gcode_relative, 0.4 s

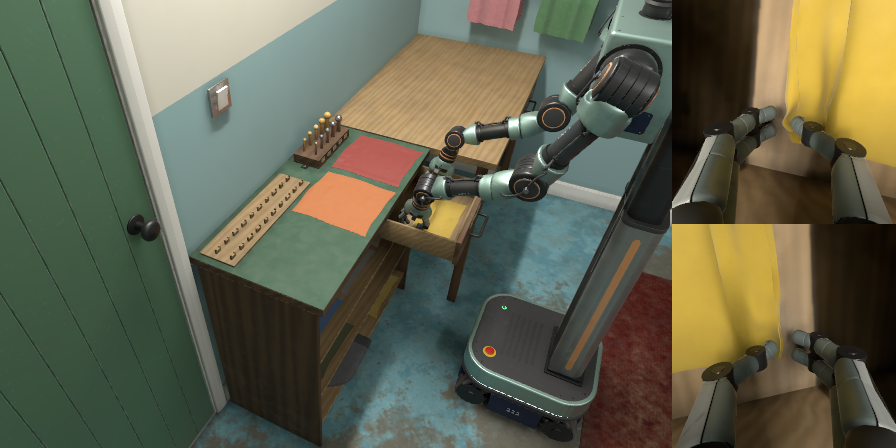R 524 -113 704, 22 20 -96, 98 -3 21, 14, tips 0 -15 144, 12 16 146, -12 16 146. L 519 90 703, 22 -28 -93, -97 -7 -21, 15, tips 0 16 145, 12 -16 147, -12 -16 147. Base. Camera 162 1356 1828, 34 -67 -66, -89 -46 1

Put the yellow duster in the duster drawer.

T1 G91 G1 X0.3 Y-0.7 Z6.5 A0.4 B0.0 C0.0 S6.6
T1 M100 (thumb) 0.0 7.1 -2.7
T1 M100 (index) 0.0 -4.9 -1.6
T1 M100 (middle) 0.0 -5.2 -1.7
T2 G91 G1 X0.0 Y-0.3 Z5.6 A-2.3 B0.2 C0.1 S12.9
T2 M100 (thumb) 0.0 -0.5 0.6
T2 M100 (index) 0.0 -0.1 1.0
T2 M100 (middle) 0.0 -0.1 1.0
